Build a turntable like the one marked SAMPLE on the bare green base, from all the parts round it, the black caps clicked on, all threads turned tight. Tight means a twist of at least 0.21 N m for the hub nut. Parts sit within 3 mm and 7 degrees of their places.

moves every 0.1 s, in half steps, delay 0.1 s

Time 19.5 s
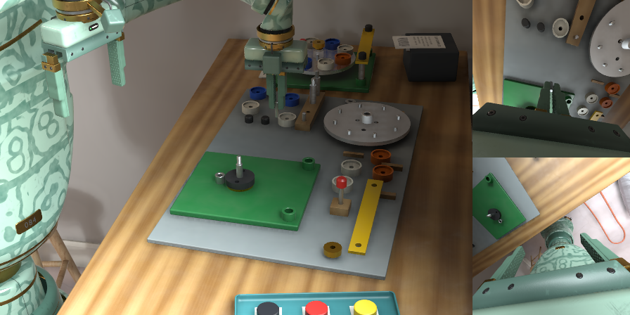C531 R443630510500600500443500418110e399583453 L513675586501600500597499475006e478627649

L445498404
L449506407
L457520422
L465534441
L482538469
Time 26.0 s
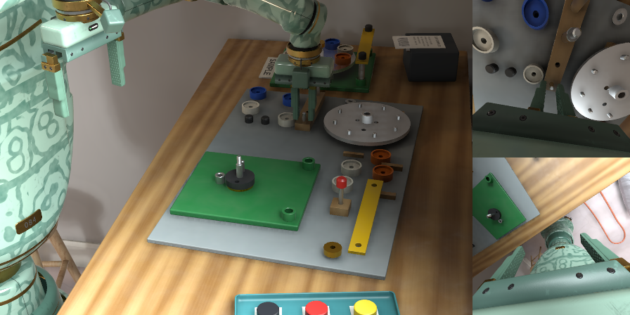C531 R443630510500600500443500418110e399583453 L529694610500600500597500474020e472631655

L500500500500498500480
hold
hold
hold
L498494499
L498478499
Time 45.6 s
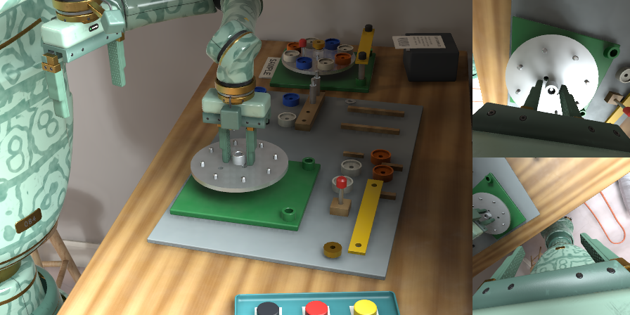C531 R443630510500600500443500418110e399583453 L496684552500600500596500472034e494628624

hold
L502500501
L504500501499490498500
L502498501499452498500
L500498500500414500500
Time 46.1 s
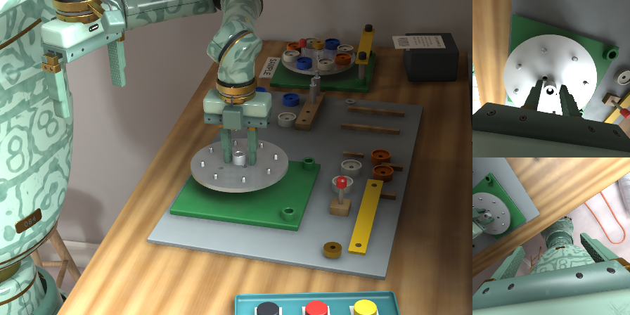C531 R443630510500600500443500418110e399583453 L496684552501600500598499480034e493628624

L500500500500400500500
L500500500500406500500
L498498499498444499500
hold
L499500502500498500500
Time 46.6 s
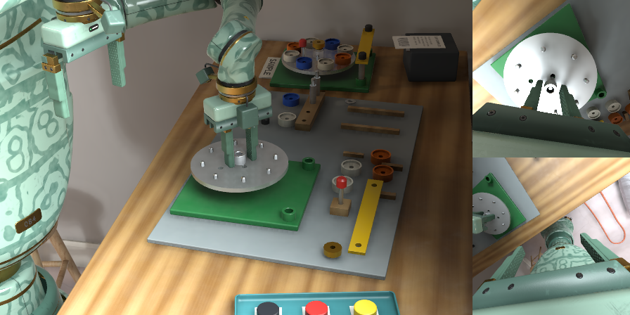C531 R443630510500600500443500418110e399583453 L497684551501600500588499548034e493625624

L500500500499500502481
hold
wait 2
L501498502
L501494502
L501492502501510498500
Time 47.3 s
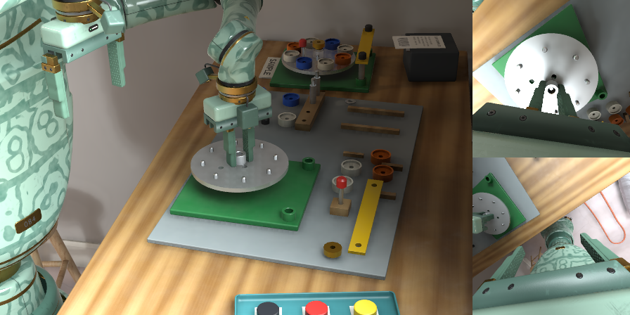C531 R443630510500600500443500418110e399583453 L496684551500600499588500548024e493625624

L501492502501548498500
L502492501501586498500
L502494501501600498500
L504494501501594496500
L503494503501556496500
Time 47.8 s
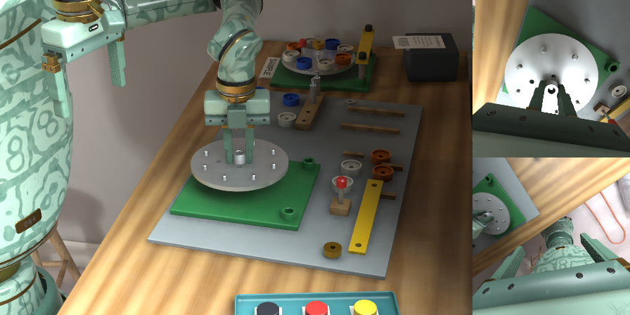C531 R443630510500600500443500418110e399583453 L496684551500600499599500488024e493627624

L506494502501518498500
hold
hold
L504496501
L504498501501504496500
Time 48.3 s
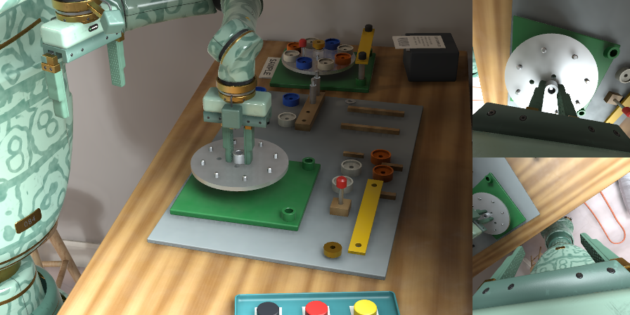C531 R443630510500600500443500418110e399583453 L496683551499600499596501473024e494628624

L502502499
L502506499
L502508499
L504508501
L504506501
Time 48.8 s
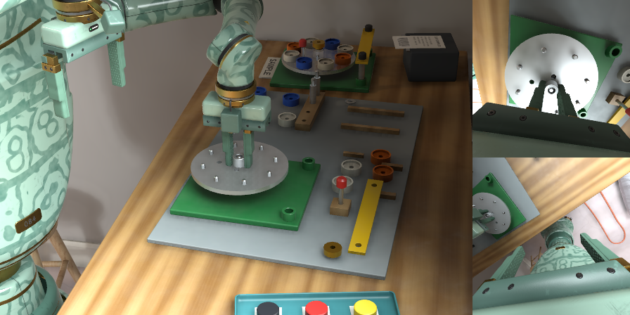C531 R443630510500600500443500418110e399583453 L496686551500600500596500471024e494629624

L504508501
L504508499
L504508499
L504508499
L504508499
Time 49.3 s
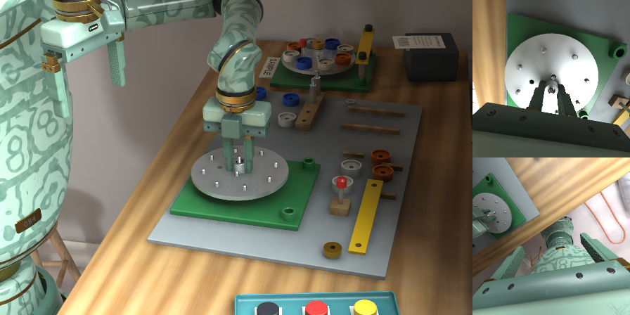C531 R443630510500600500443500418110e399583453 L496688551500600500596500472024e494630624

L504504499
hold
hold
L500500500500500500500
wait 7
L500500500500500500510
L500500500500500500507
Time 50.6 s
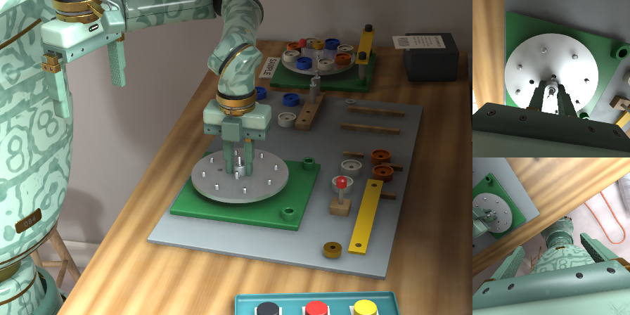C531 R443630510500600500443500418110e399583453 L496689551500600500596500471024e494631624

hold
hold
L498494501
L500472500499502498500
L503450503
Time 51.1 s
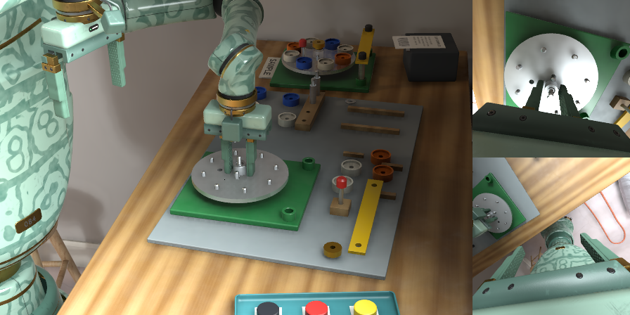C531 R443630510500600500443500418110e399583453 L496689551500600500596500472031e494631624

L513442519
L526448537502500501503
L543468559
L554490577500498500500
L558502584
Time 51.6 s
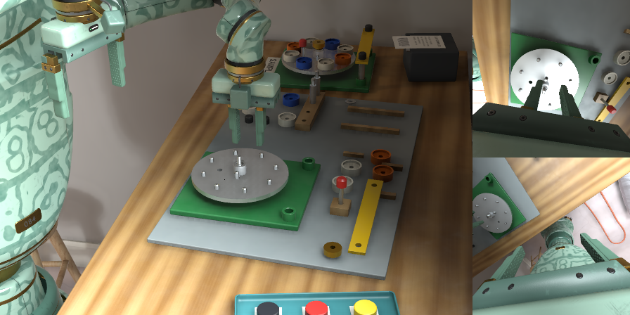C531 R443630510500600500443500418110e399583453 L502677559501600500596499471034e491626631

L558504584
L559508583
L559512581
L559512583501498498500
L559514583
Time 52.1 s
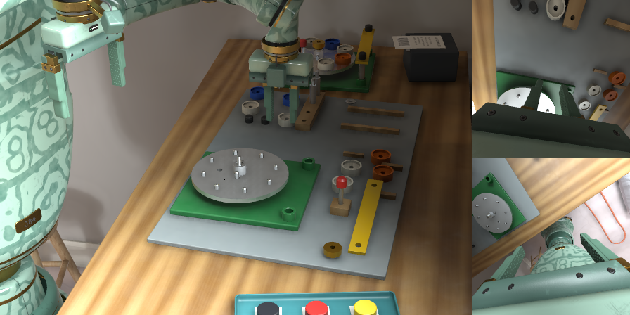C531 R443630510500600500443500418110e399583453 L518679582500600500596500471034e481629645

L559516583
L559514581
L559516581501498498500
L557516580
L559516583
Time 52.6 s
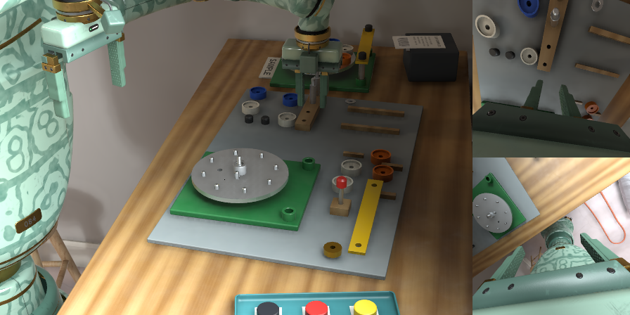C531 R443630510500600500443500418110e399583453 L534683605501600500596499473034e477630650

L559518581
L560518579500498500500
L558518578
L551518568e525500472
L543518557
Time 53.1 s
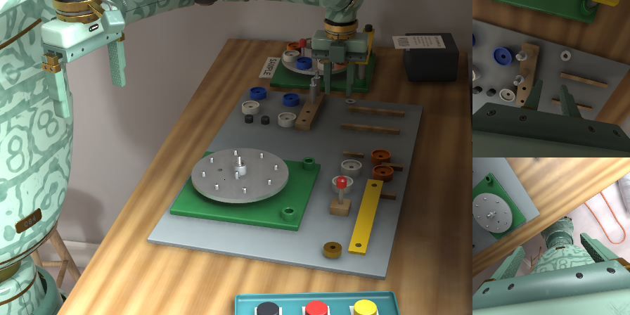C531 R443630510500600500443500418110e399583453 L550688628500600499596500474034e480631647

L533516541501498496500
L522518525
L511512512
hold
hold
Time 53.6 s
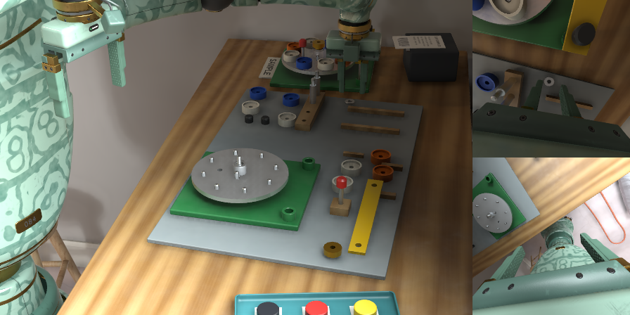C531 R443630510500600500443500418110e399583453 L558693638501600500597499474034e485632641

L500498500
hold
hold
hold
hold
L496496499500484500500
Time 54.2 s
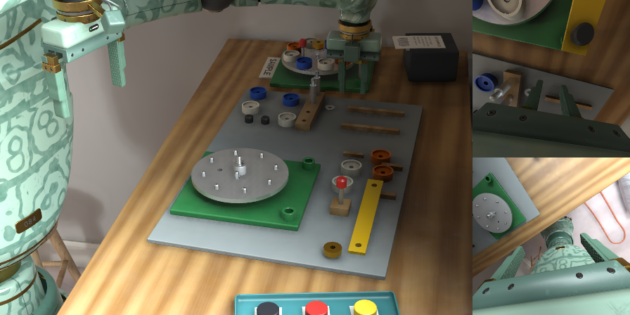C531 R443630510500600500443500418110e399583453 L558693638501600500597499474034e485632641

L494496498500470500500
L493496496500466500500
L491496495500464500500
L489496495500464500500
L487496494500466500500
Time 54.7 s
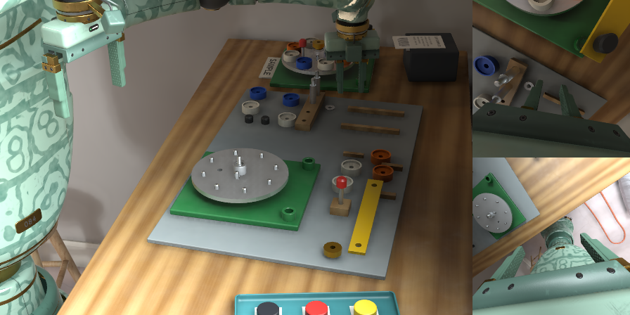C531 R443630510500600500443500418110e399583453 L556692637501600500600499503034e483632642

L485496493500466500500
L485498493499464502500
L483498493499464502500
L482498490500466500500
L483498493498466499500
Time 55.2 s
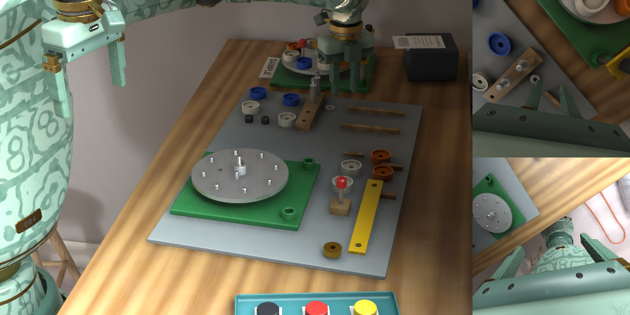C531 R443630510500600500443500418110e399583453 L552692635501600501594499535034e481631646

L483500493498464499500
L484500491500464500500
L485500493499464502500
L487500494499466502500
L487500494500466500500
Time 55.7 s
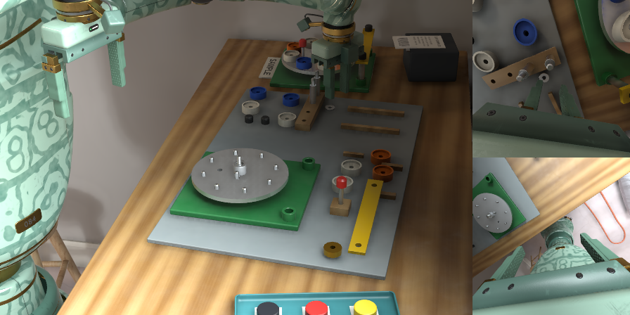C531 R443630510500600500443500418110e399583453 L548692633501600501576499565034e477631649

L489500495500464500500
L489500495498464499500
L491500495498466499500
L492500498499466502500
L492502498499466502500
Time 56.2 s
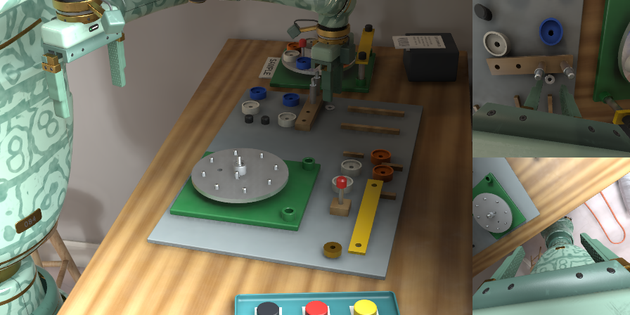C531 R443630510500600500443500418110e399583453 L546692632501600500551499586034e476631651

L495504496500468500500
L496502499500480500500
hold
hold
L500498500500500500500
hold
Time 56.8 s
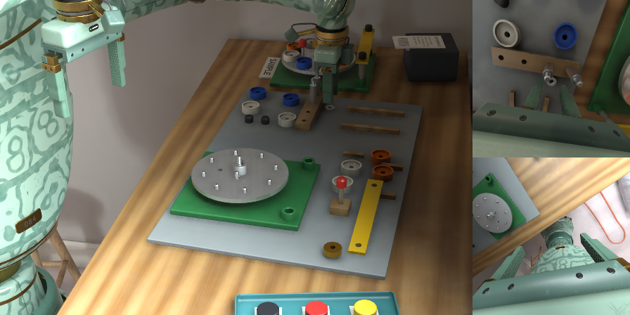C531 R443630510500600500443500418110e399583453 L545693631501600500533499594034e475631652

L500500500
L499512502
L499522502
L500522500
L498518499
L498514499
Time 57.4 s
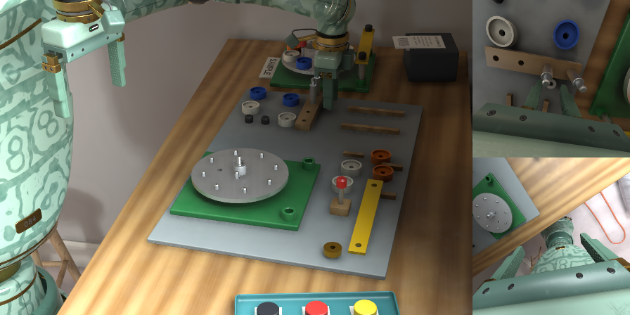C531 R443630510500600500443500418110e399583453 L545697631500600500533499594034e476631651

L500508500
L500504500
hold
hold
L498498499500500500479
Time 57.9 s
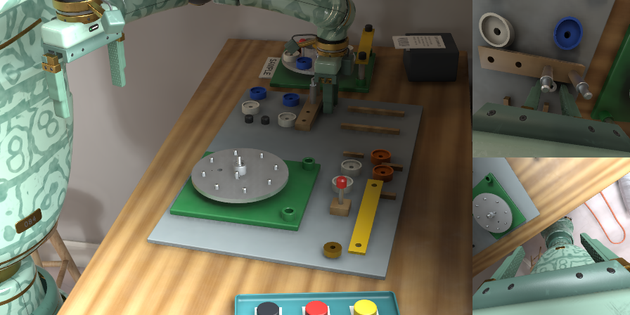C531 R443630510500600500443500418110e399583453 L545699631501600500533499594033e476632651

hold
hold
hold
L500496500
L500478500
L498458499500500500490
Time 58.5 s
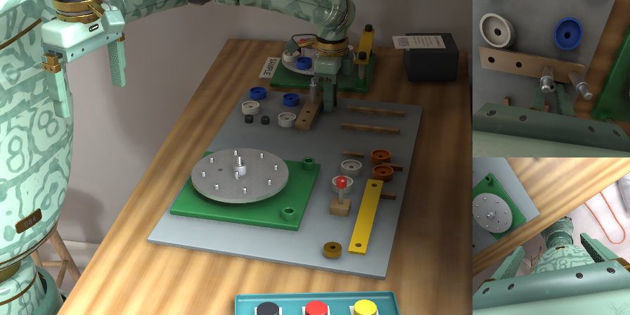C531 R443630510500600500443500418110e399583453 L545699631501600500533499594019e476632651

L491442489
L481436473
L466448448500502500500
L452468425
L444478414499502502500
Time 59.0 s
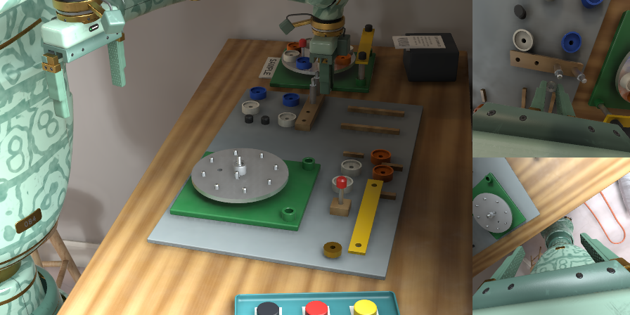C531 R443630510500600500443500418110e399583453 L541685625501600500534499594019e474630653

L445482412499502502500
L445482412499504502500
L443484412
L443484412499502502500e520494483
L443484412e526490477
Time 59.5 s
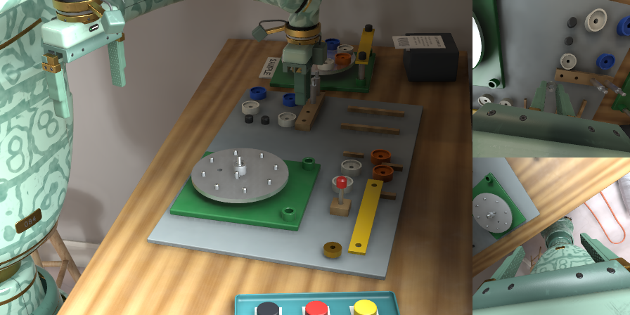C531 R443630510500600500443500418110e399583453 L527680601501600501536499593019e475629652

L443484412499504502500e528490471
L443486412e532492464
L445488412e536490457
L446490410498502499500
L446492410498504499500
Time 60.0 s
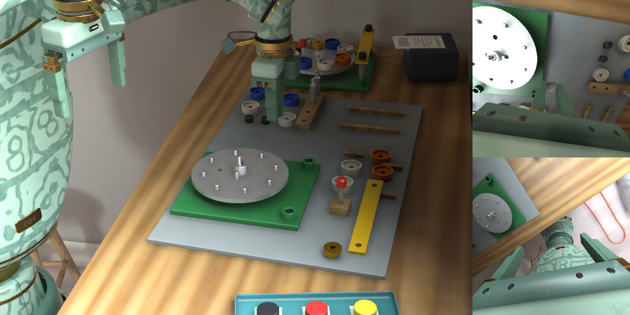C531 R443630510500600500443500418110e399583453 L512676577500600501538499593019e483627643

L444496414
L450502424499502502500
L459508435
L472516456498502501500
L483520474
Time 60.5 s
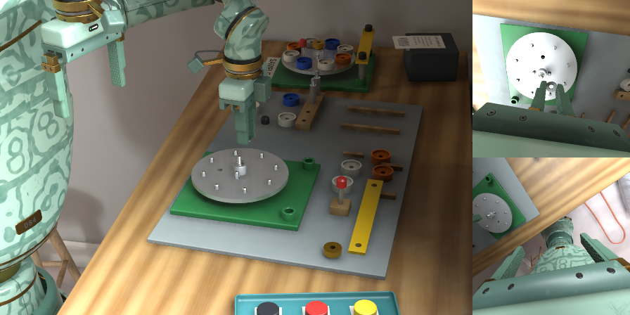C531 R443630510500600500443500418110e399583453 L498676555500600501540499592019e492624627

L493512489500502500500
L497502497500502500500
hold
hold
L499506502
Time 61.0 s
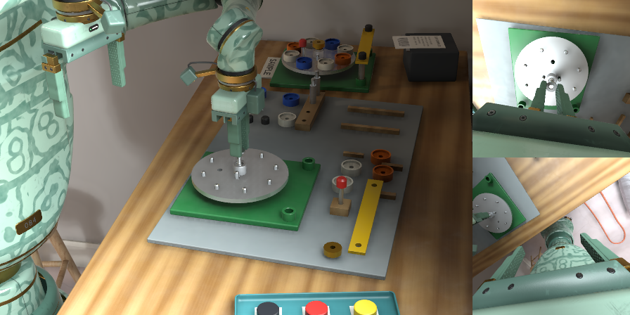C531 R443630510500600500443500418110e399583453 L496679551500600500541500591019e494625624

L499514502
L500514500501500502500
L500514500
L498516499500500500500
L498520501
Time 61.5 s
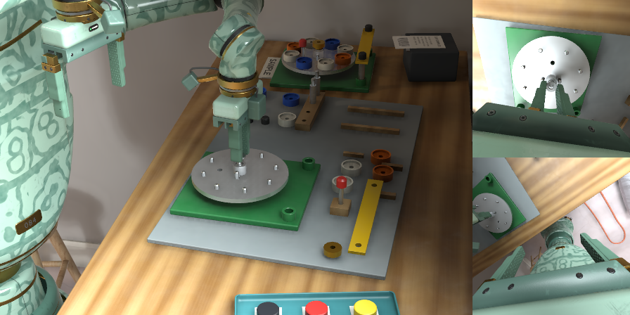C531 R443630510500600500443500418110e399583453 L496682552499600500541500591019e494626624

L500520500
L500510500
hold
hold
hold
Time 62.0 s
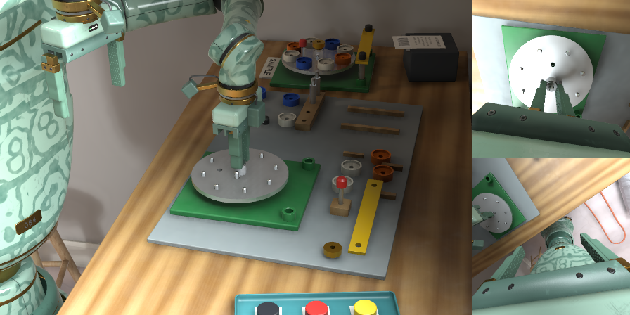C531 R443630510500600500443500418110e399583453 L496685552499600500541500591019e494628624

L500500500500500500510
hold
hold
hold
L498486501
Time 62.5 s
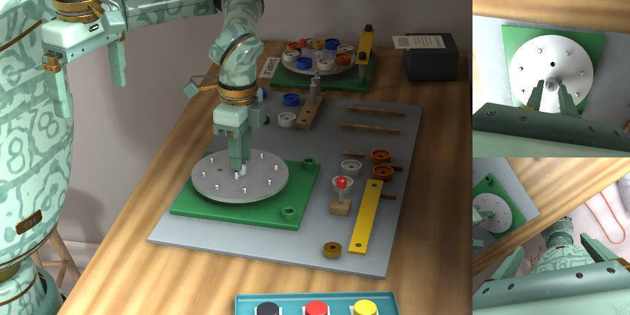C531 R443630510500600500443500418110e399583453 L496685552499600500541500591029e494628624

L498464501
L511454485500500500512
L530464455500498500500
L547482433
L555500423500498500500
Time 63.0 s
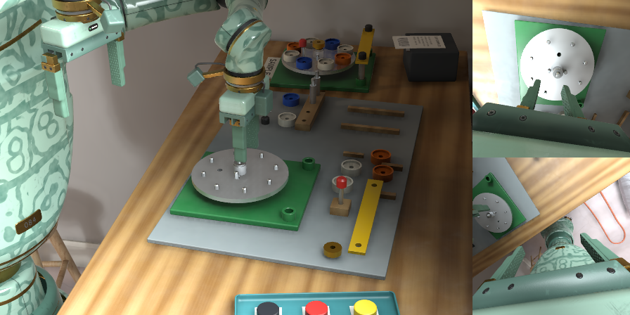C531 R443630510500600500443500418110e399583453 L501677545499600500541500591041e495624620

L558512419
L555518421499498498500
L555522421499496498500
L558524419
L558528419499498498500
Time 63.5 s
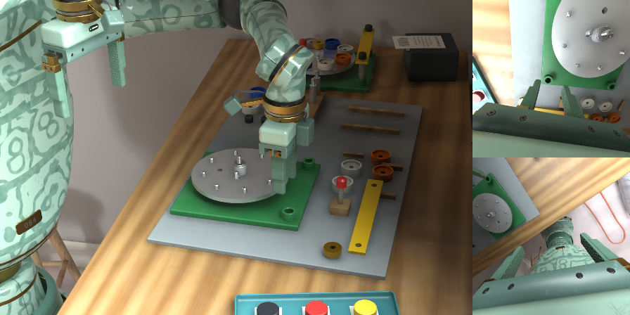C531 R443630510500600500443500418110e399583453 L516681524499600501538500592041e499626597

L557528423499498498500
L551528428
L544526436499498498500
L533526452499496498500
L522526469
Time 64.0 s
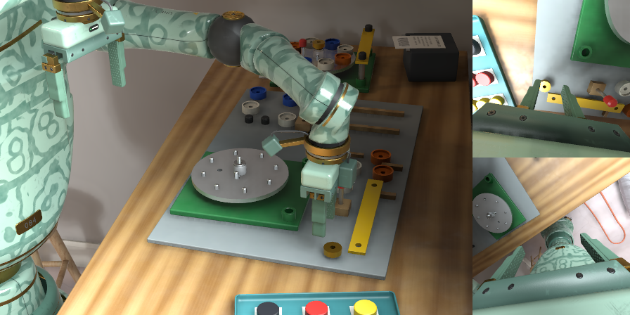C531 R443630510500600500443500418110e399583453 L530689505499600501537500593041e495632569

L513520483
hold
L502502499
hold
hold
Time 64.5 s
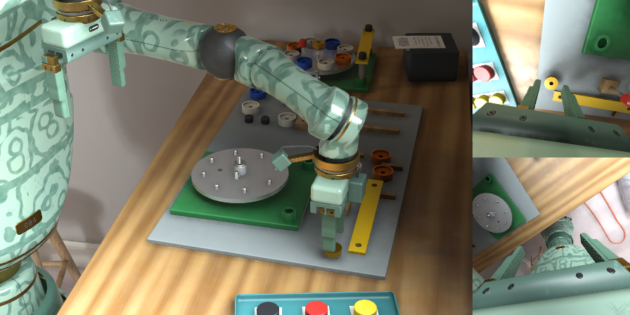C531 R443630510500600500443500418110e399583453 L533692501500600500536500593041e491634561

L500510500
L499522502499498498500
L499522502
L500518500
L500514500
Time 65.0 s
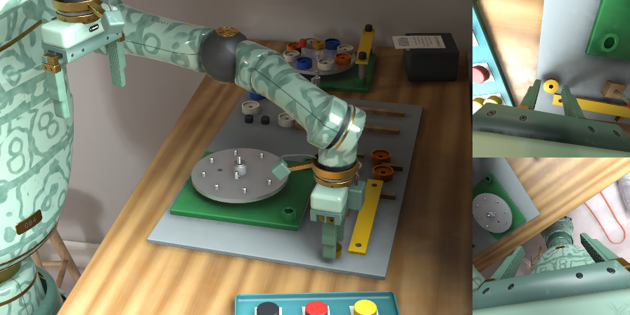C531 R443630510500600500443500418110e399583453 L533696502501600500535500594041e492636562

L500510500
hold
hold
L498498499500500500479
hold
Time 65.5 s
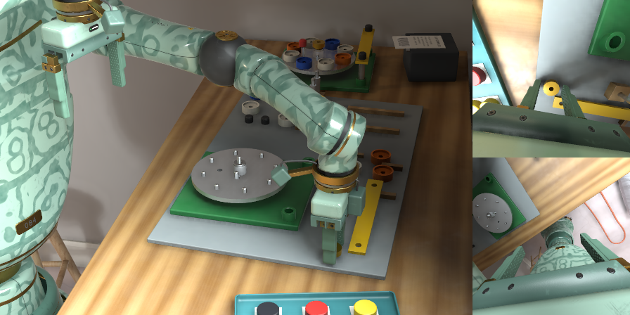C531 R443630510500600500443500418110e399583453 L533698501501600500535500594041e491637561

hold
L499498502
L499494502
L499478502
L494462506500496500490
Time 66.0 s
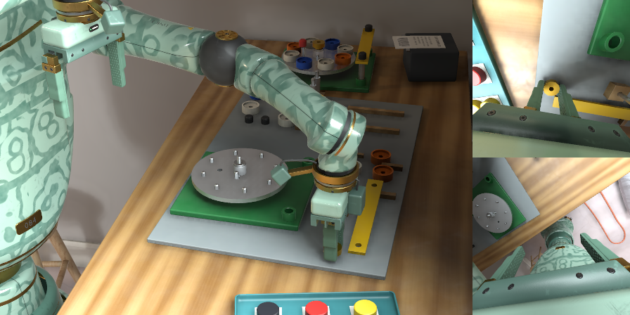C531 R443630510500600500443500418110e399583453 L533697501501600500535500594028e491637561

L477460528500484500500
L460466555500474500500
L448470574499468502500
L442468581501466502500
L440468580501466502500
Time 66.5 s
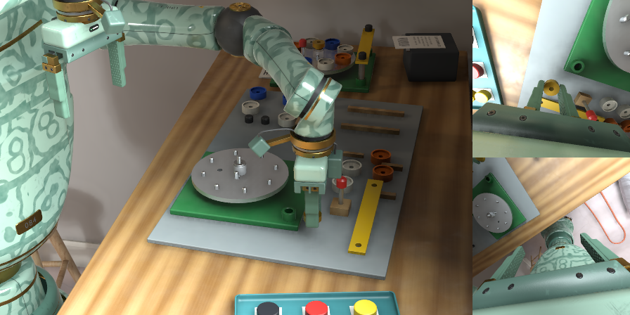C531 R443630510500600500443500418110e399583453 L524688514502600499515501599028e498631579

L440468580501464502500
L440468582501464504500
L440468582501466502500
L440470580501466502500
L443474577501466502500
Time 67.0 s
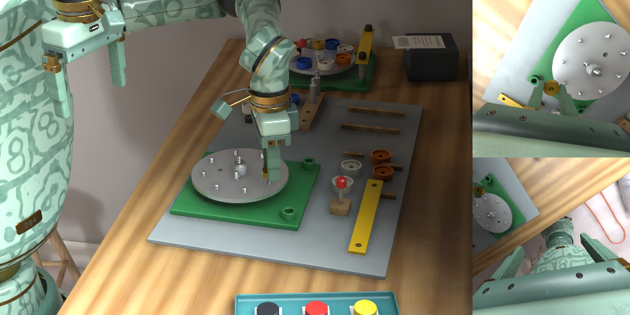C531 R443630510500600500443500418110e399583453 L508679535501600499483501599028e498623605

L448480570501466502500
L455488559501466502500
L468500545501470502500
L479508527500476500500
L490508514500486500500
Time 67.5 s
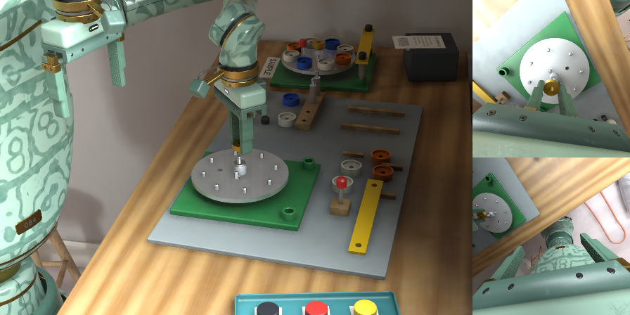C531 R443630510500600500443500418110e399583453 L497677551500600500455500589028e494620623

hold
hold
hold
L500506500
L502512501
L502514501
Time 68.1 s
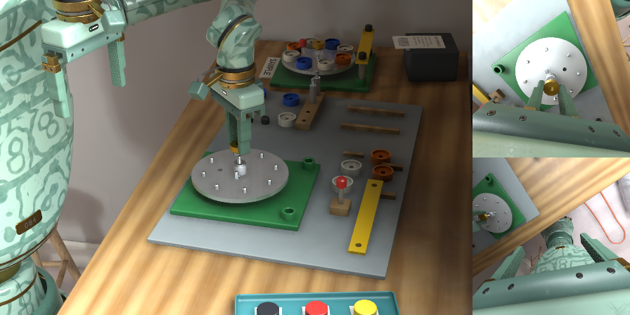C531 R443630510500600500443500418110e399583453 L496678552500600500451500587028e493620625

L500512500
L498512501
L498512501500508500500
L500510500500546500500
L500502500501586498500
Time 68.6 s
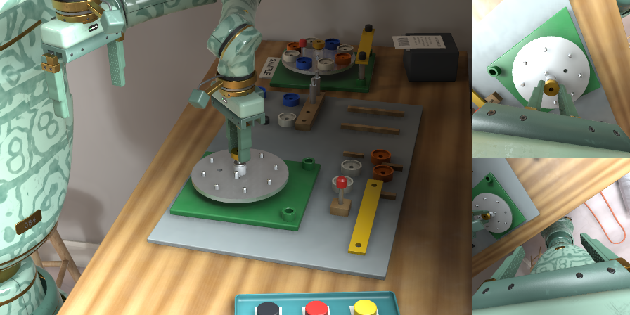C531 R443630510500600500443500418110e399583453 L496682552500600500453500588027e493622625

L502500501501604498500
L502500501500608500500
L502500501500608500500
L502500501501608498500
L501500502501610498500
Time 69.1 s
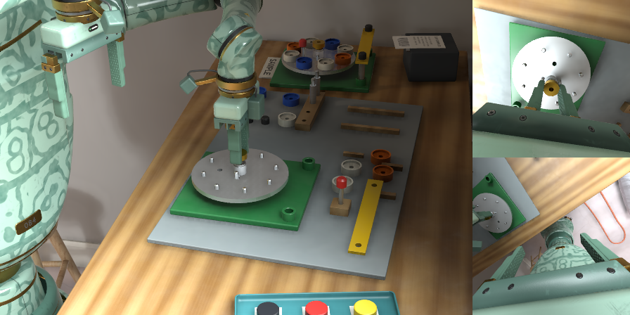C531 R443630510500600500443500418110e399583453 L496682552500600500542500591027e493626625

L501500502500608500500
L501500502501608498500
L501500502501608498500
L503500503501610498500
L503500503501610498500
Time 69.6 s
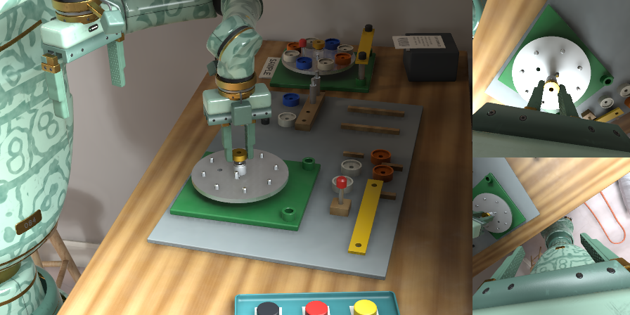C531 R443630510500600500443500418110e399583453 L496682552500600499599500512027e494631625

L503500503501608498500
L503500503501608498500
L504500501501610498500
L504500501501608498500
L506500502501608498500
